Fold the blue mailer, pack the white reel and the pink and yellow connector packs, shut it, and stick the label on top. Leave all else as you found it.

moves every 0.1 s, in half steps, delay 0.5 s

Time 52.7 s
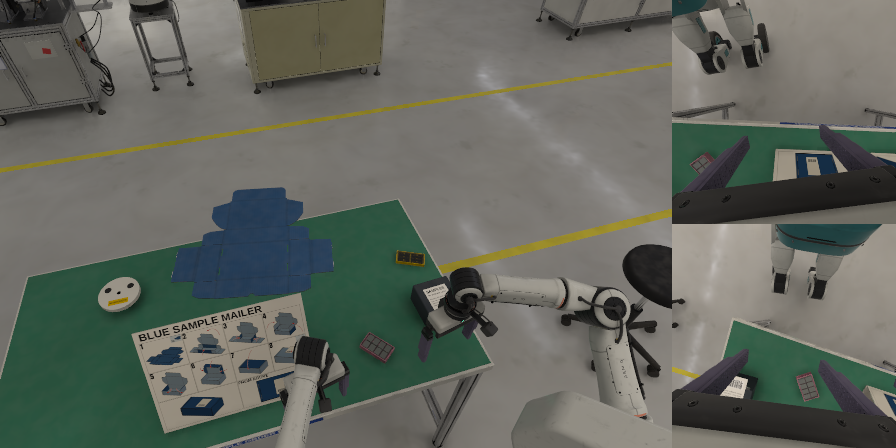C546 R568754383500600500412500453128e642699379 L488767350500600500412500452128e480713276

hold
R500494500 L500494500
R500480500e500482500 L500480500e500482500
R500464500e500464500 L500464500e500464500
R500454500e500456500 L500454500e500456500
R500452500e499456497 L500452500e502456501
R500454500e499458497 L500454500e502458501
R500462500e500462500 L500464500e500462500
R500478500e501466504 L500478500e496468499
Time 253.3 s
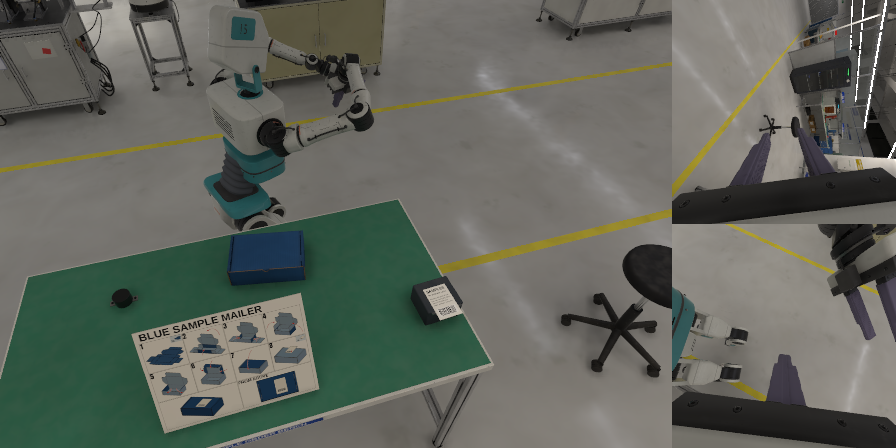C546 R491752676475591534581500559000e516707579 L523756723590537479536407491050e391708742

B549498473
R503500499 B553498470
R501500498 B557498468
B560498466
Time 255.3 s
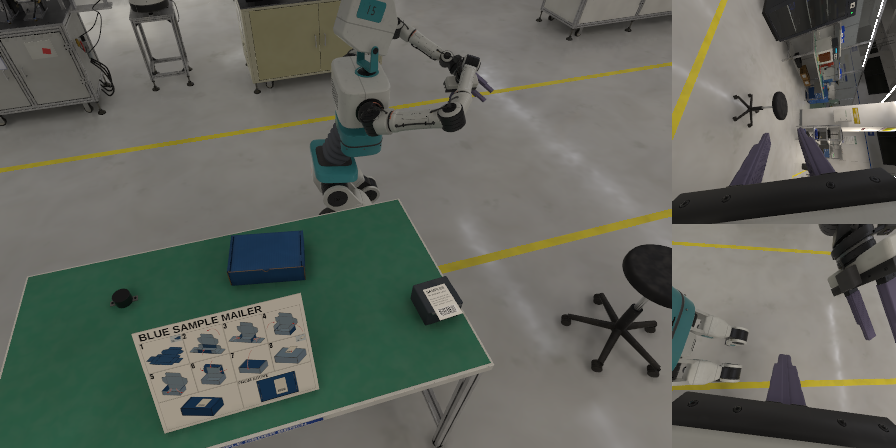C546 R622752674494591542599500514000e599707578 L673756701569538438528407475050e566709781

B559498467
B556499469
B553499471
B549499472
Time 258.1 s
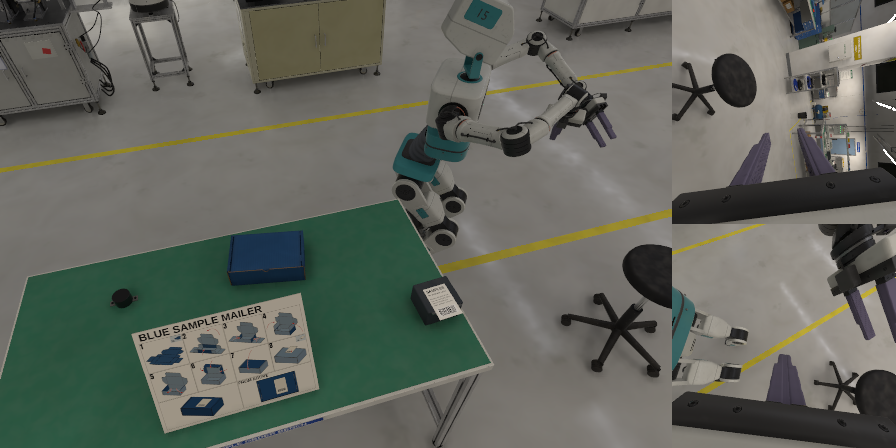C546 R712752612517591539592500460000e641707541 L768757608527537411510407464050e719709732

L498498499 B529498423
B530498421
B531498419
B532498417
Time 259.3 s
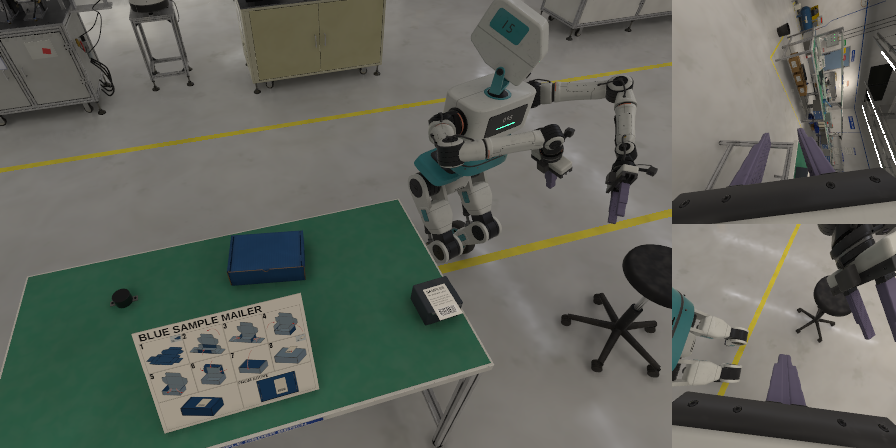C546 R683752537538591519545500411000e584707527 L725756498464538414485407465050e765709626

B527498428
B526498432
B525498435
B523499439
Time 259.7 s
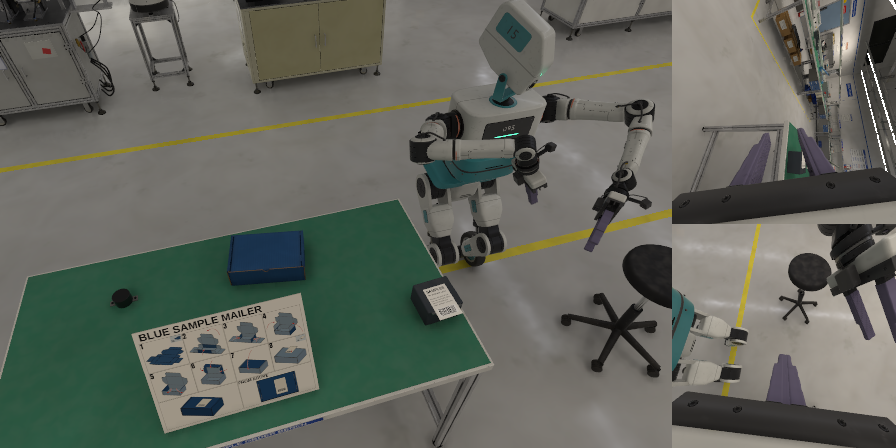C546 R662752517541591509522500402000e563707532 L692756469444538426477407470050e763709582

B521499444
R502500501 B519499450
L502500501 B518499455
B515500461
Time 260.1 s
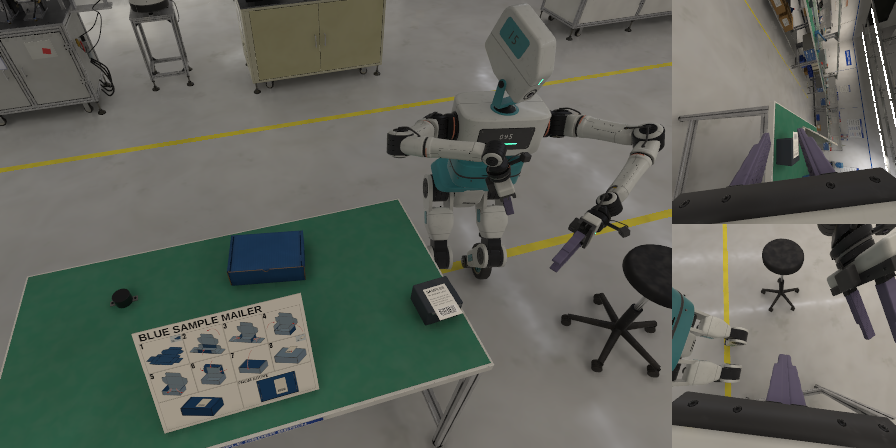C546 R638752504542591500499500400000e546707540 L658757450429538440471407476050e752709545

B513500466
R502500501 L502498501 B511500472
B508500479
L503500499 B505500486
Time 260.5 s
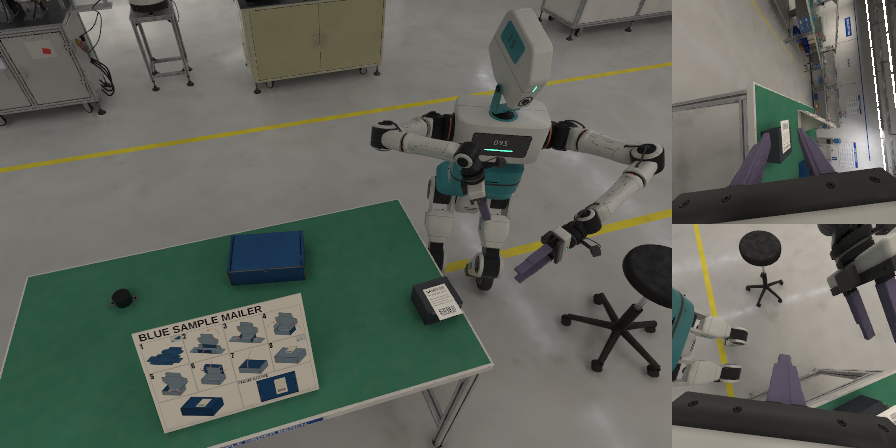C546 R619752498542591492482500402000e534707550 L628757441420538453467407481050e737709519

R502498501500498500500 L504498501 B503500492
hold
hold
R502500501
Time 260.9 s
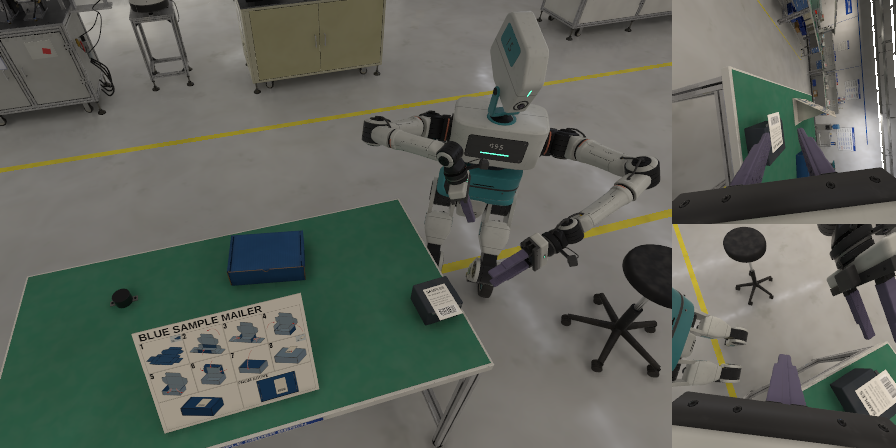C546 R606752495541591488472500404000e527707556 L610756439415538462466407485050e727709504

hold
hold
L487504481500502500500
L475510460500504500500
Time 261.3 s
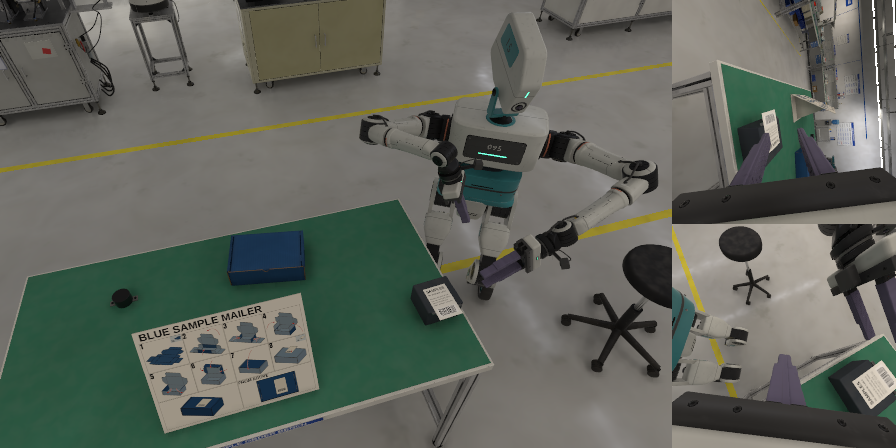C546 R603752495541590487470500405000e526707558 L605756438414538465465407486050e724709500

L466524447500506500500
L466536447500506500500
L476556465
L483566482
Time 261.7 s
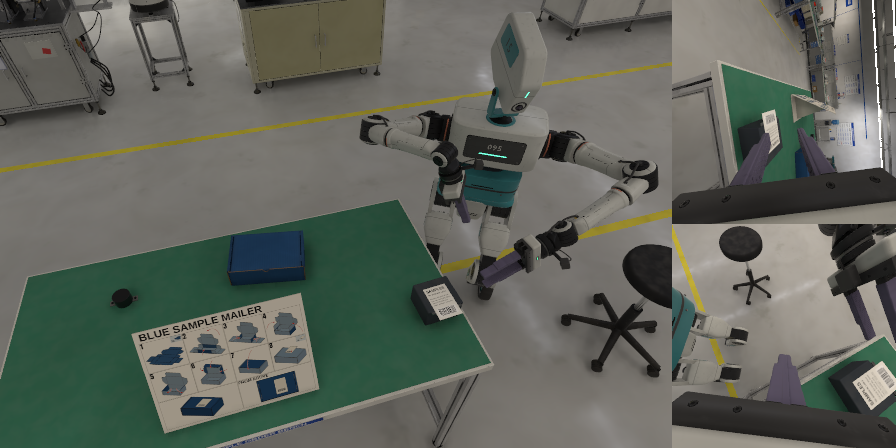C546 R603752495540591487470500405000e526707558 L605756438414537465465407486050e724709500

L474560490
L459546489499500502497
L454534487
L458524487
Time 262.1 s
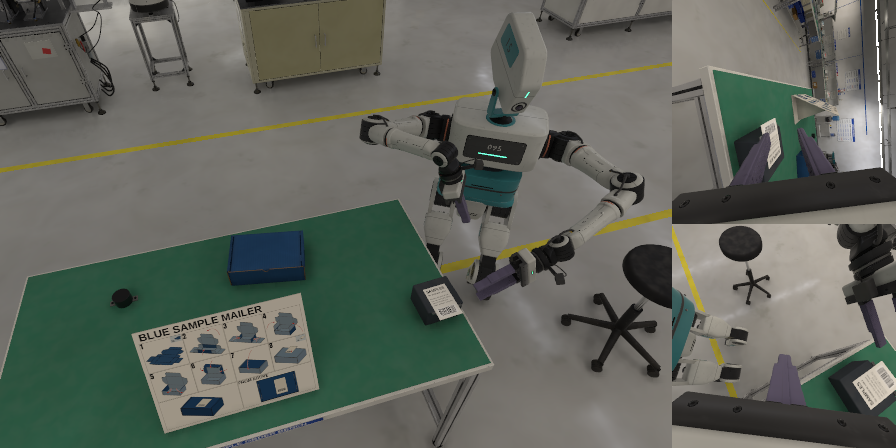C546 R603752495540591487470500405000e526707558 L599761428413538468464407487050e714718495

L470514490
L479508493500498500465
L491500495
L496494499
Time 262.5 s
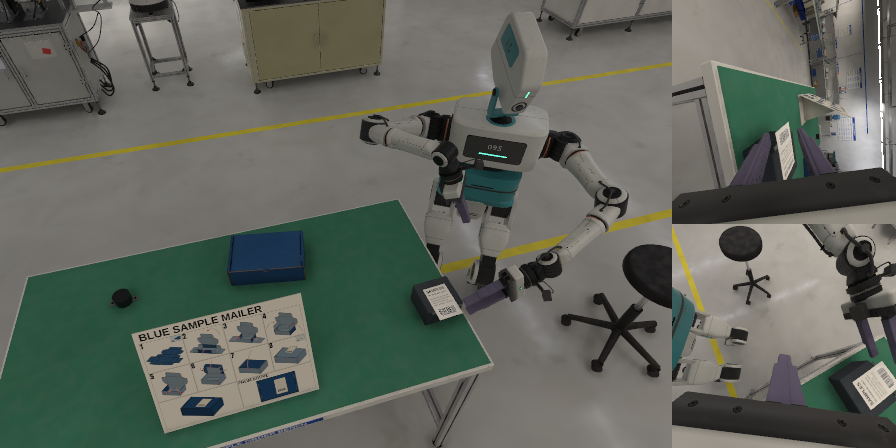C546 R603752495540591487470500405000e526707558 L593774425413537469465407487050e707730493

L500492500
hold
hold
L501502498500500500488
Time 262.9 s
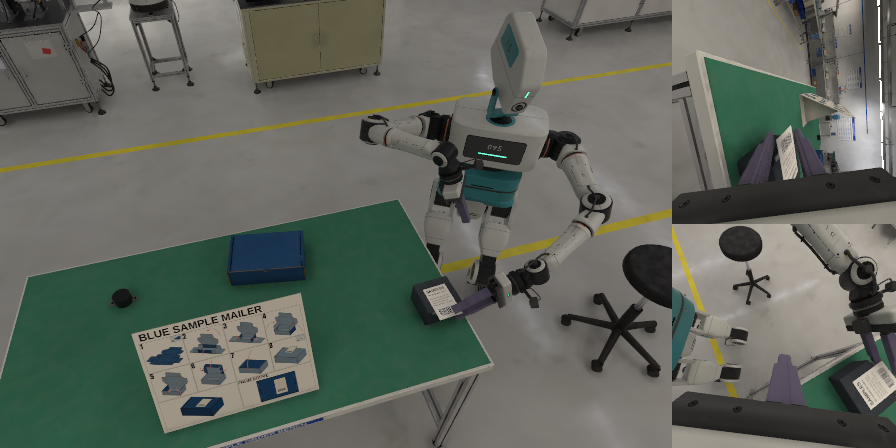C546 R603752495540591487470500405000e526707558 L585778422413537469465407487026e698734493

hold
hold
L499498502
hold
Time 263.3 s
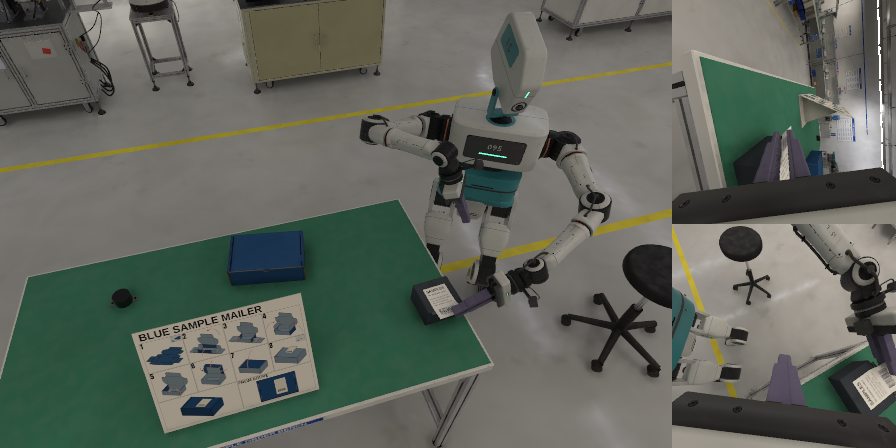C546 R603752495540591487470500405000e526707558 L585776422413537469465407487012e698733493

hold
L499498502
L499490502
L499478504
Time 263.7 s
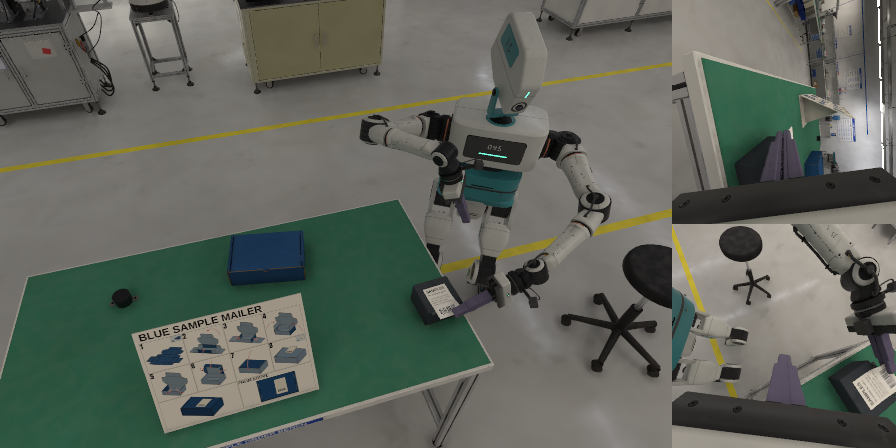C546 R603752495540591487470500405000e526707558 L585777422413537469465407487001e698734493

L499464504
L498452506
L498440508
L498432506
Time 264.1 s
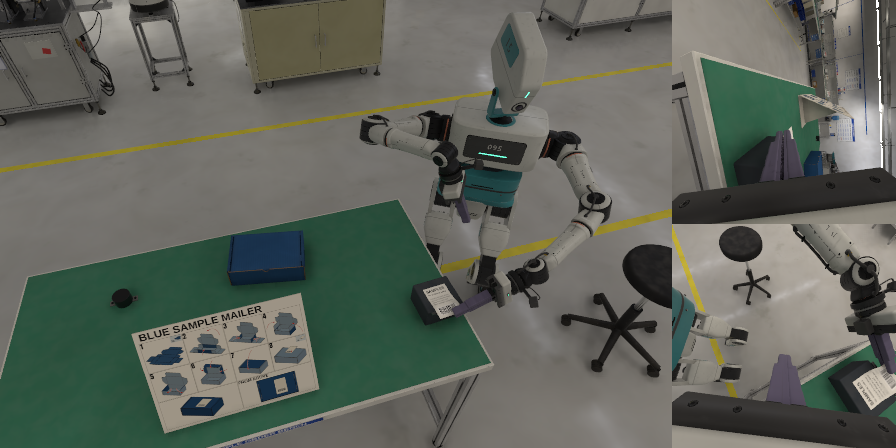C546 R603752495540591487470500405000e526707558 L585776422413537468466407487000e698734493

L498438506
L496450505
L497472503
hold
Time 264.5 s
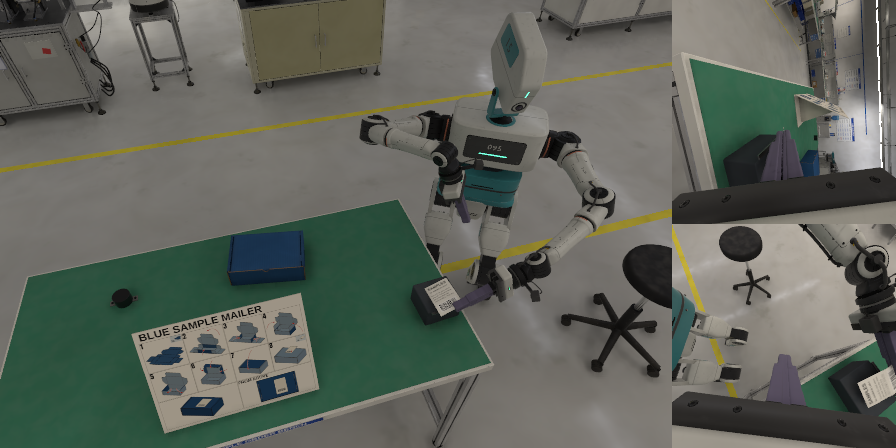C546 R603752495540591487470500405000e526707558 L585769423413537468465407487000e699728493

hold
hold
B500500497
B499500493
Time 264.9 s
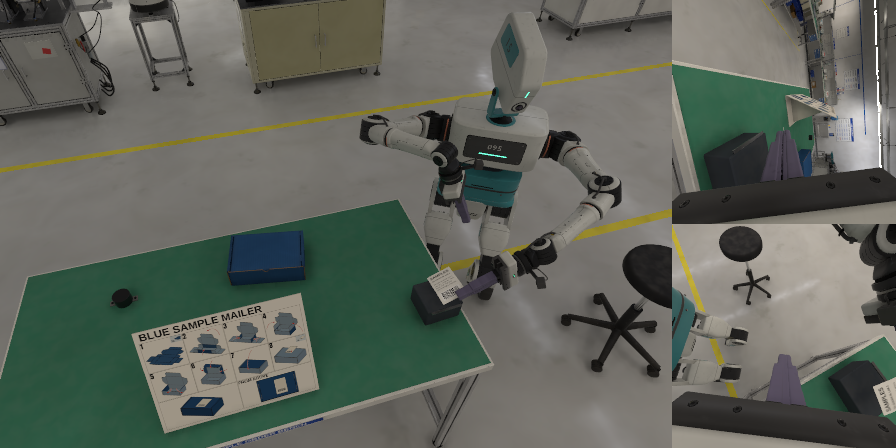C546 R603752495540591487470500405000e526707558 L584756424413537468465407487000e699718494

B498500487
B498500481
B498500476
B497500471
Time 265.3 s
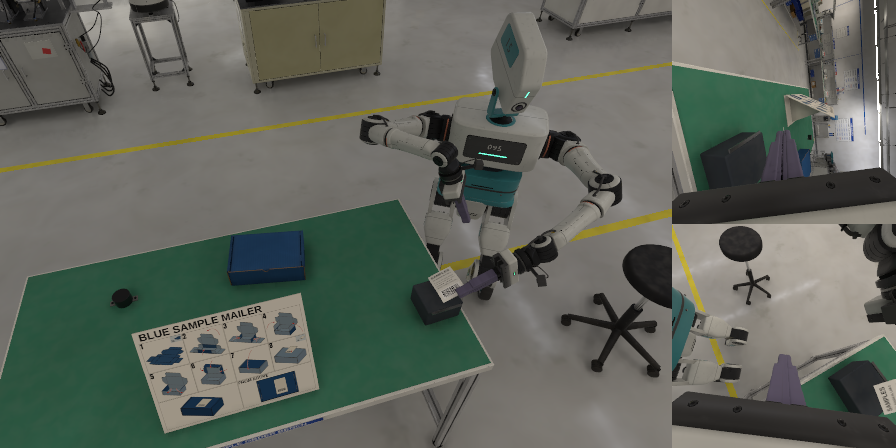C546 R603752495540591487470500405000e526707558 L584755425413537469465407487000e699717494

L497500501 B496500466
R499500502 B496500461
R497500501 B495500456
B495500452
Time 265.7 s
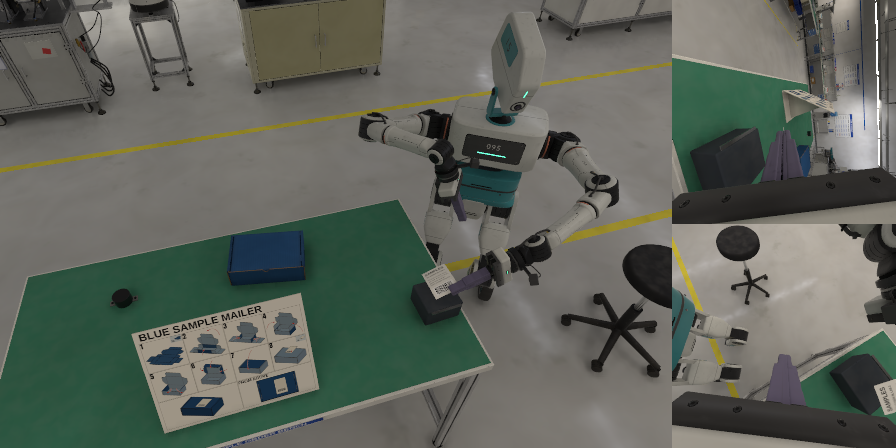C546 R600752497540591486466500406000e525707563 L578755428411537472465407488000e695717493

B495501447
B494501443
B493500439
L499500502 B493500436
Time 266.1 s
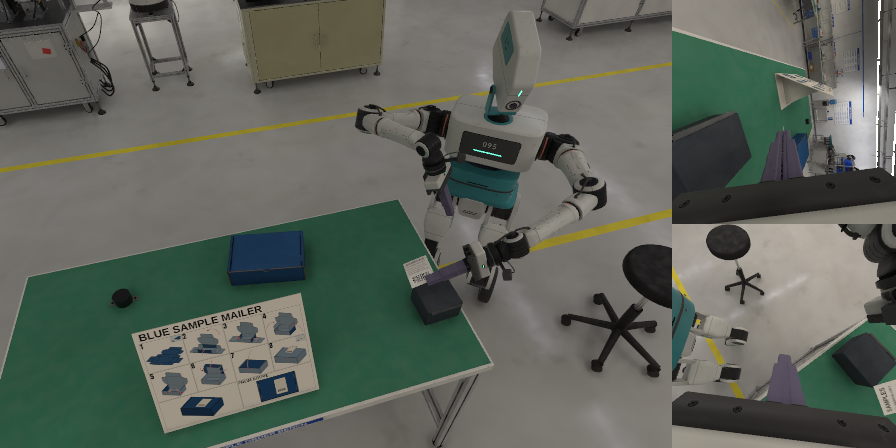C546 R590752504538591482457500410000e522707577 L561755437409537481464407492000e684717490

B493500432
R500500500 B493501429
B492501426
L499498502 B492501423
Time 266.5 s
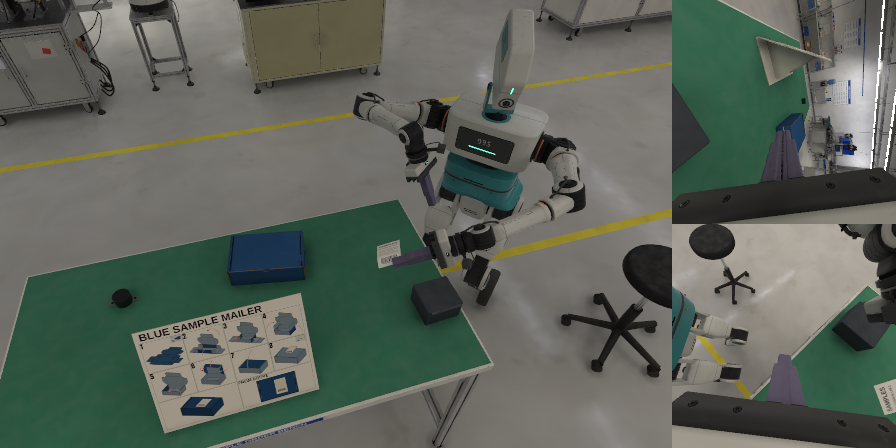C546 R576752516535591476443500418000e521707599 L537755455407537496463407498000e667717487

B492500421
B492500420
B491501418
B491501417
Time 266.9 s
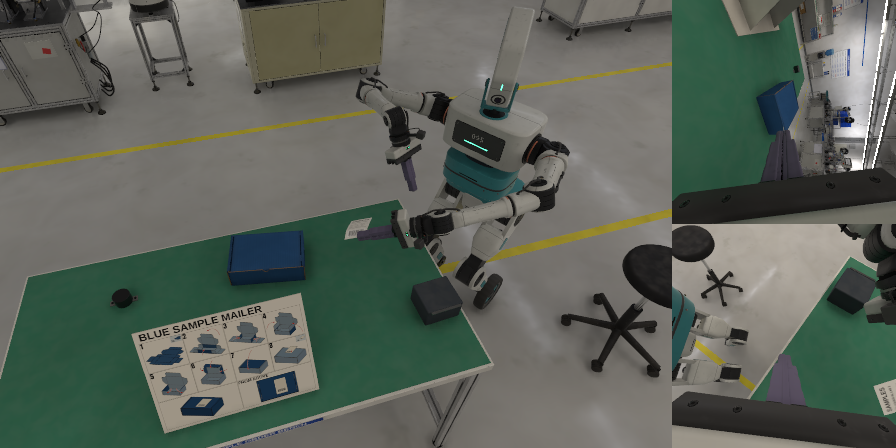C546 R562752535529590469427500431000e525707628 L511755483408537515463407506000e645717488

B491501416
B491500415
B491500415
B491501415
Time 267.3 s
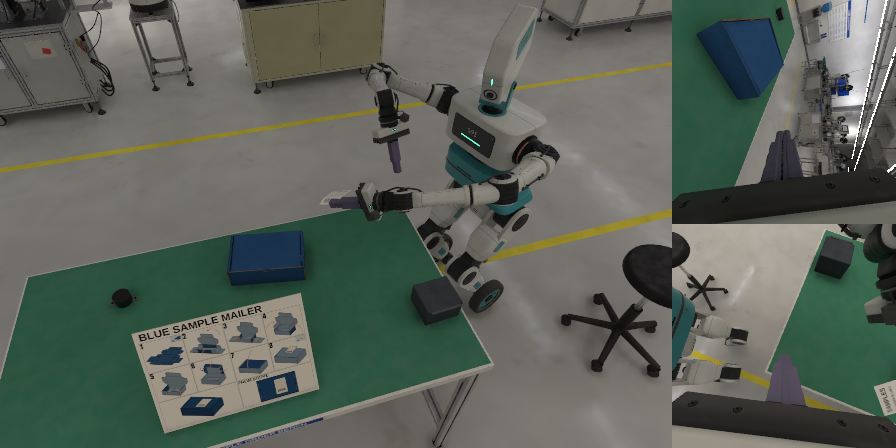C546 R550752561521590463413500451000e537707659 L488755523415537537466407514000e620717495

R500500500 B491501416
B491501417
B492501418
B492501419
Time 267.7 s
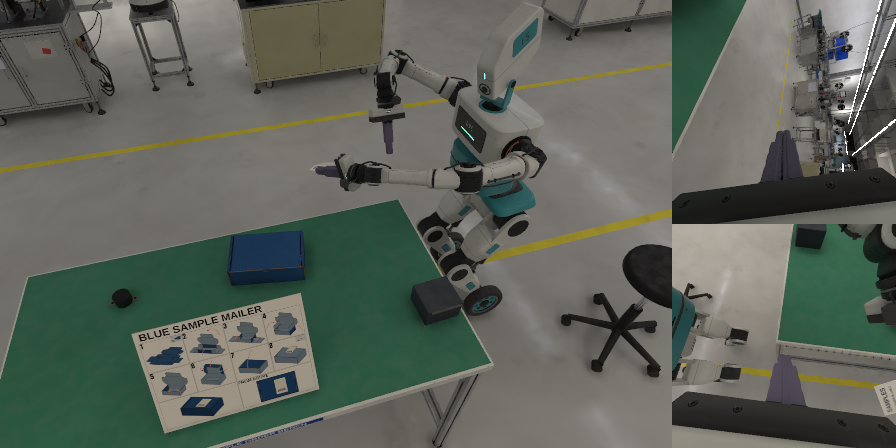C546 R545752590511590459403500475000e558707689 L475755569427537557470407523000e596717508

B492500421
B492500424
B492501426
B492501429
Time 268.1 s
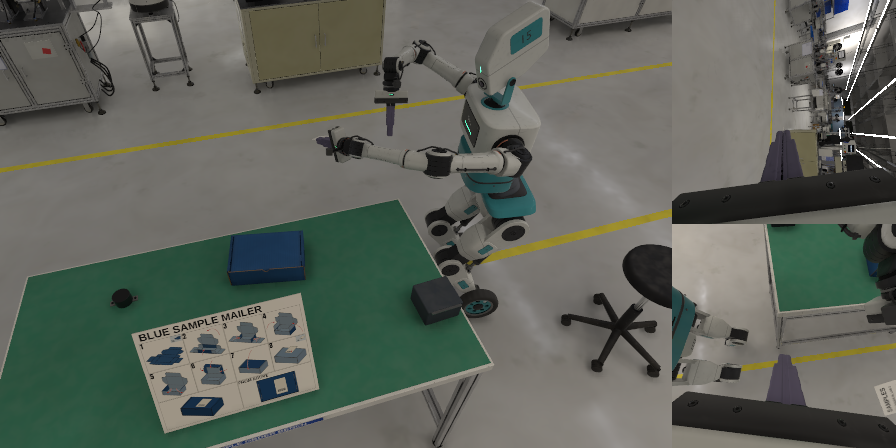C546 R548752620500590457400500501000e585707712 L475755617444537574477407529000e576717528

L499500497 B493500432
B494500436
B494500439
B494501443
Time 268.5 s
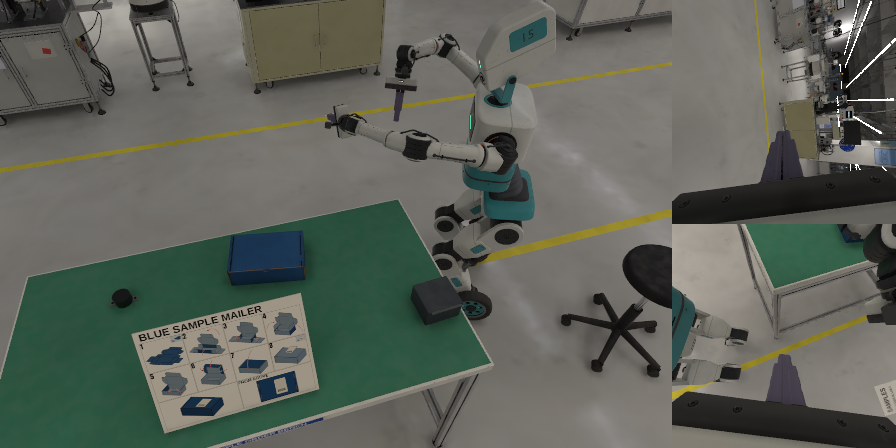C546 R557752646489590459403500525000e616707726 L486755661464537585485407534000e562717550

B494501447
B495500452
L499500497 B495500457
B496500461
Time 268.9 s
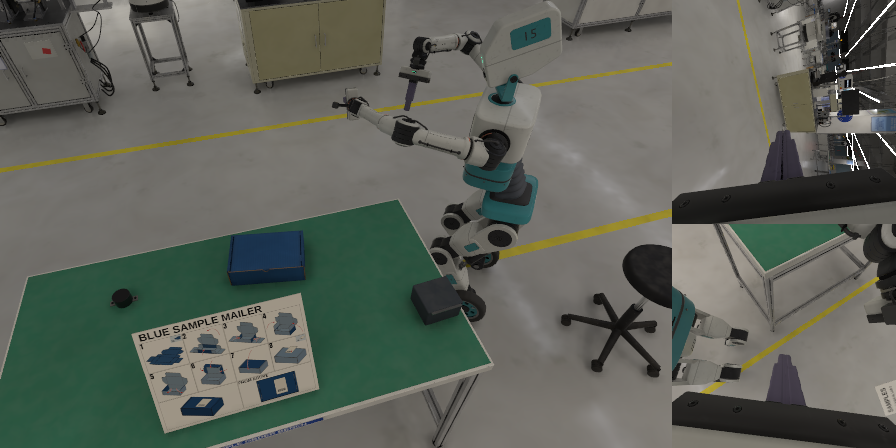C546 R570752666481590462410500544000e644707733 L504755696482537591493407537000e555717572

R499500497 B497500466
B497500471
B497500476
B498500482
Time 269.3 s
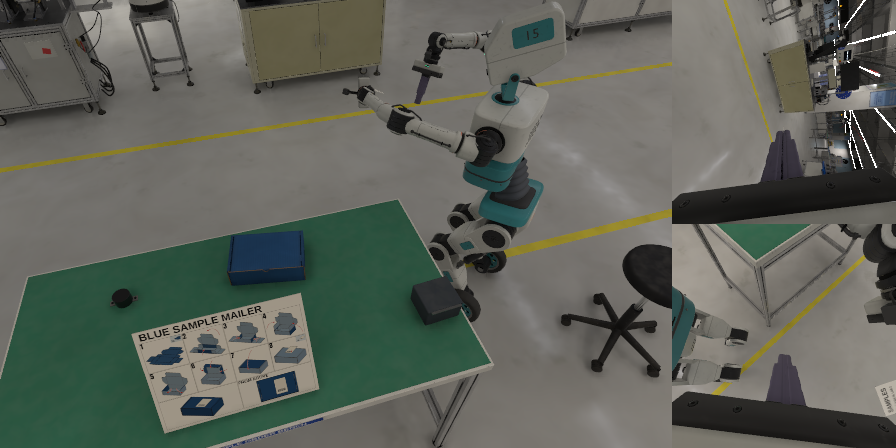C546 R583752680475590466419500559000e667707733 L523755720497537593499407537000e553717589

R499500497 L499500497 B499500487
B499500492
B500500498
B504500502
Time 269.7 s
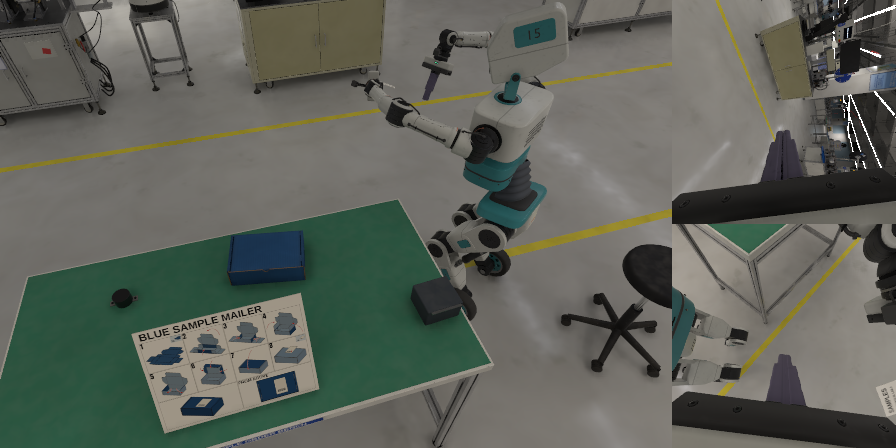C546 R593752688471590468426500567000e682707732 L537755734507537593503407537000e552717601

B510500505
B516500508
B522500512
B527500515
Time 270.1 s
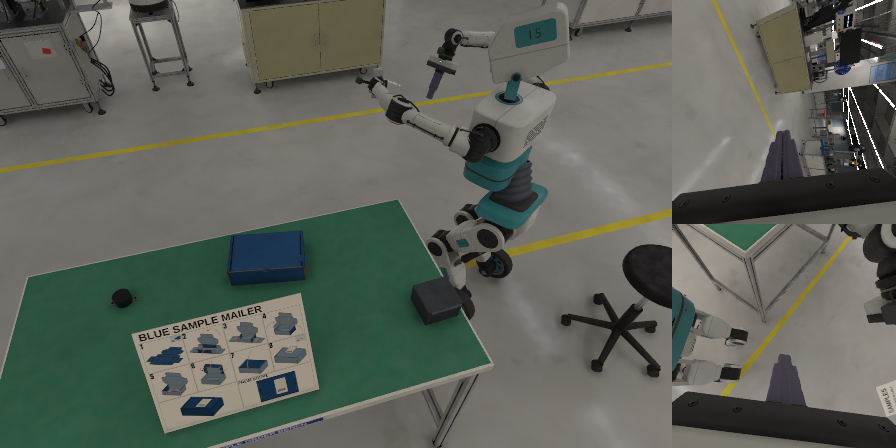C546 R597752690470591470429500570000e688707731 L543755739511537592504407537000e553717605

B532501517
B538501520
L498500499 B543501523
B548501525
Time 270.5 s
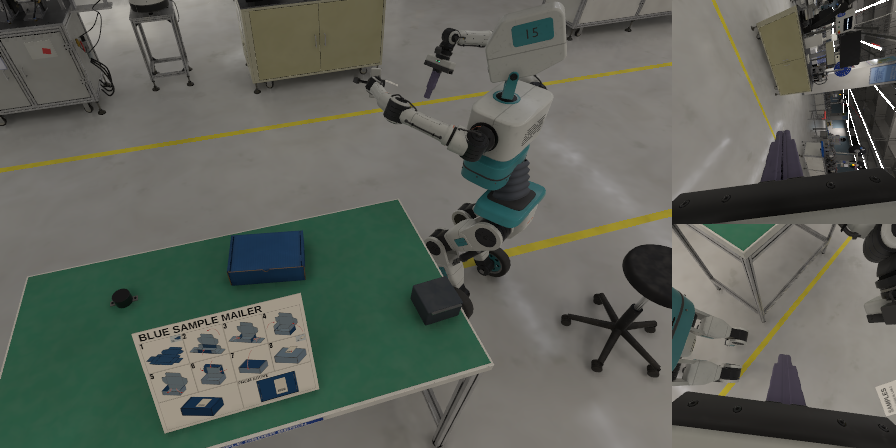C546 R593752692470591469428500569000e683707733 L538755740510537592504407537000e550717606

L498502499 B552501527
B556501530
B559502532
R498500499 B563502533
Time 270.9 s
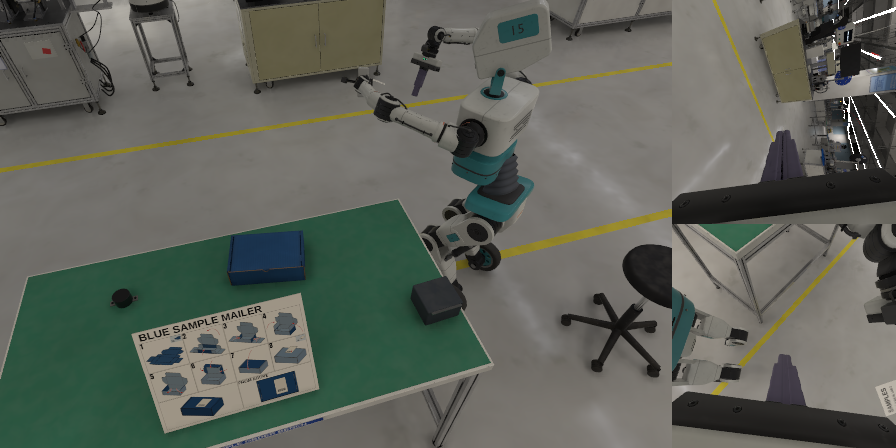C546 R578752696472591468424500565000e666707743 L521755742505537593502407537000e540717609

B566502535
B568502537
B570503537
B571503538
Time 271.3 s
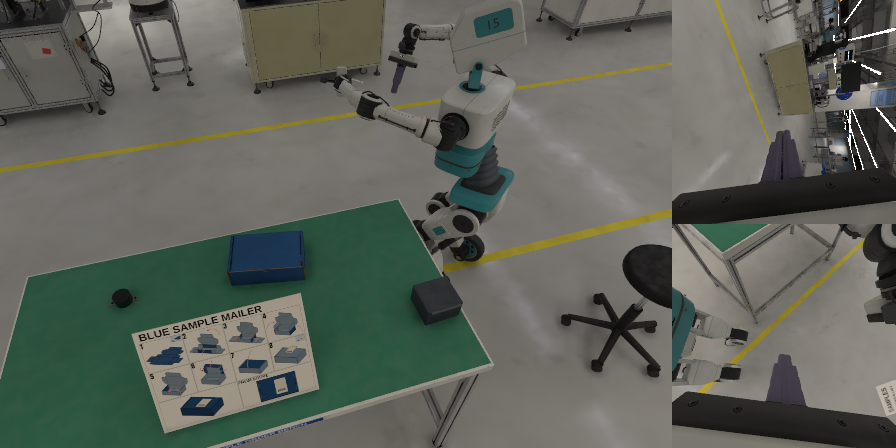C546 R553752703475591466419500559000e637707757 L492755743497537593499407537000e522717612

B572503538
B572502539
B573502539
B572503538
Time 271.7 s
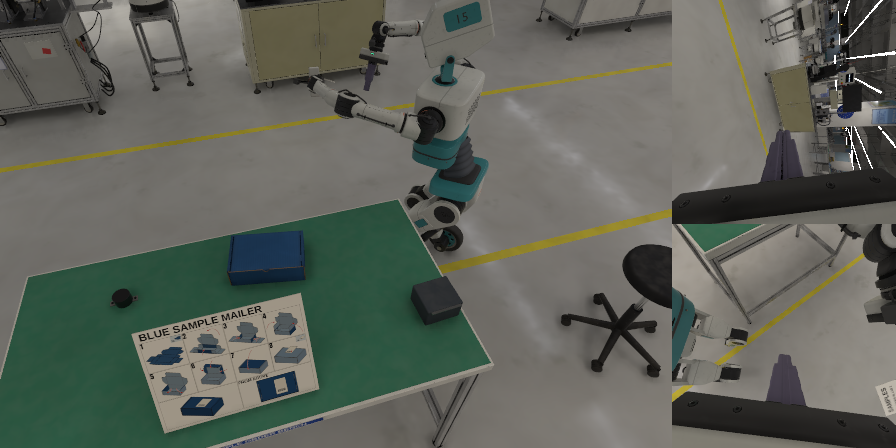C546 R521752709479591463413500550000e599707771 L456755742487537592495407537000e500717615

B571503538
B569502537
B567502536
B565502534
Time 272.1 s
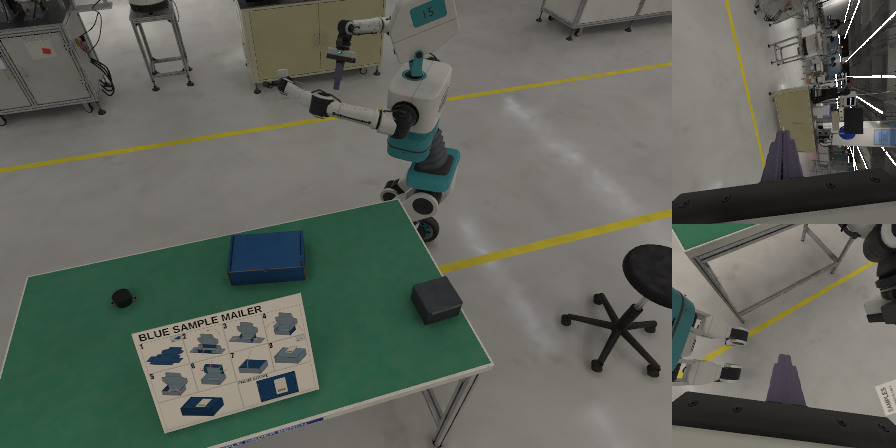C546 R485752710483591461408500539000e555707781 L417755736477537590490407536000e476717615

B562502533
B559502532
B555502530
B551501527
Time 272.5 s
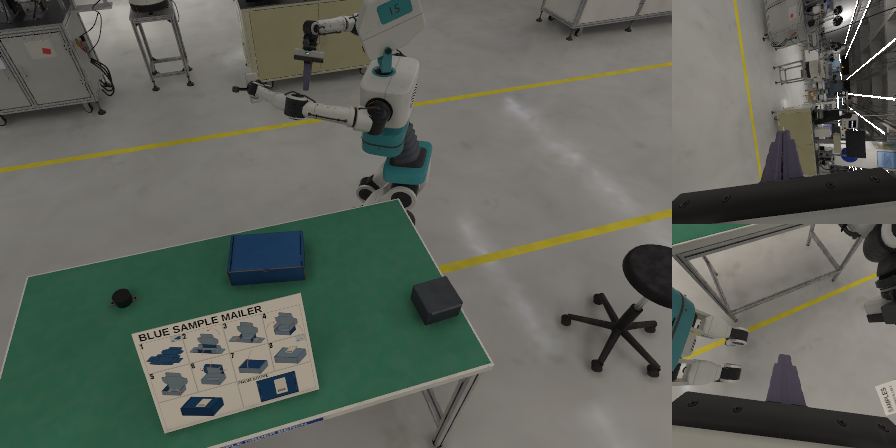C546 R450752708488591459404500528000e511707786 L379755725466537587486407534000e452717612

B546501524
B542501522
B537500520
B531500517
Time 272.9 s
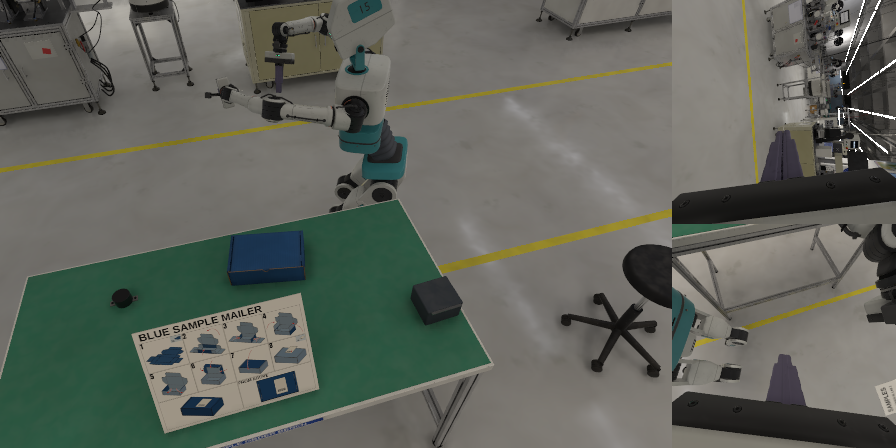C546 R419752702492591458402500518000e472707787 L347755712458537583483407533000e431717607

R501500503 L501498503 B525500514
B520500510
B515500507
B509500504
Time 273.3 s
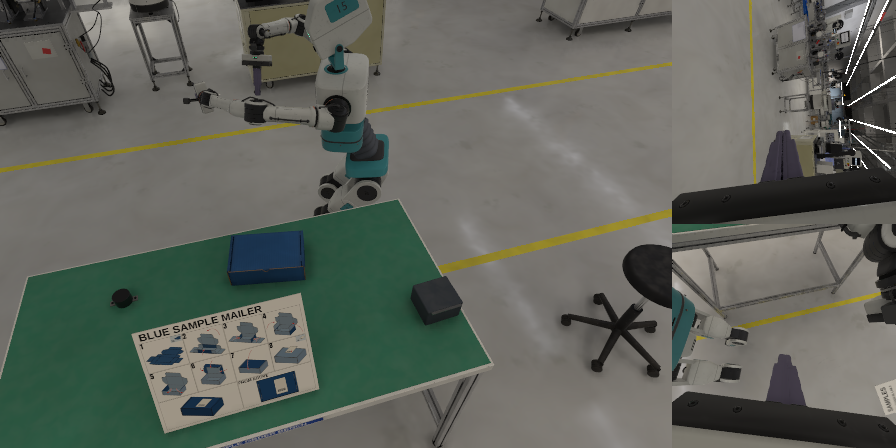C546 R397752696496591458401500510000e442707784 L324755700452537579480407532000e415717602

hold
hold
hold
hold
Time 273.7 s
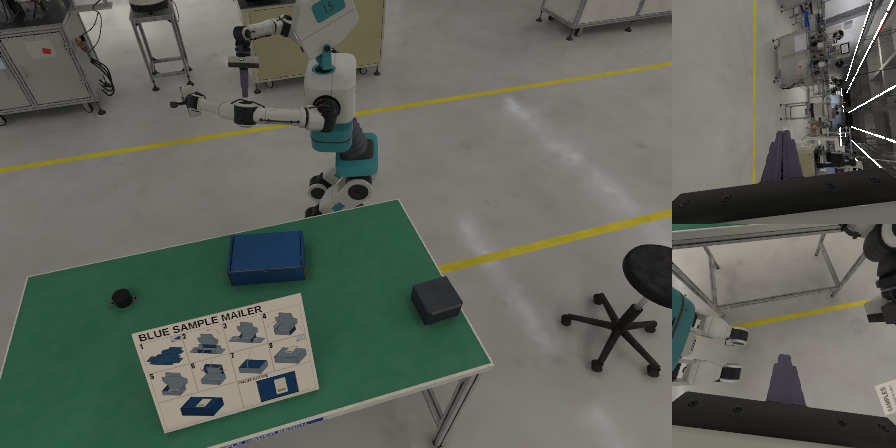C546 R384752692498591458400500506000e426707782 L311755693448537577479407531000e407717599

hold
B501500502
B503500507
B506500514
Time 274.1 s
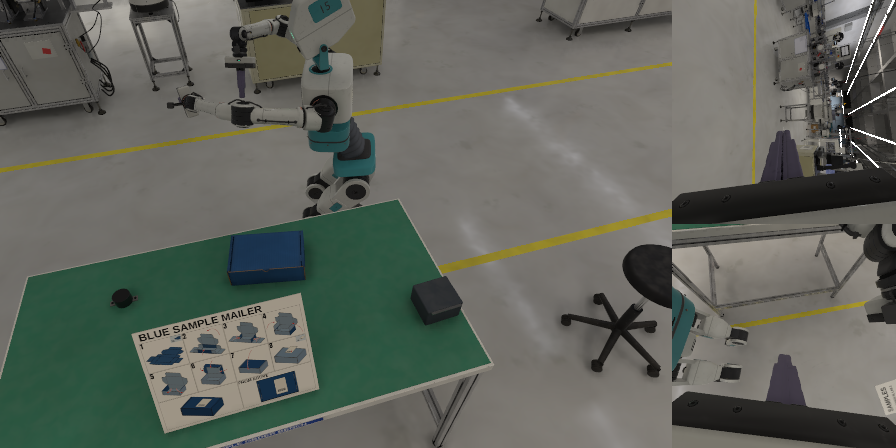C546 R382752691498591458400500505000e423707782 L309755692448537577479407530000e405717598

B508500521
L499500497 B511500527
R501500498 B513501533
B516501538
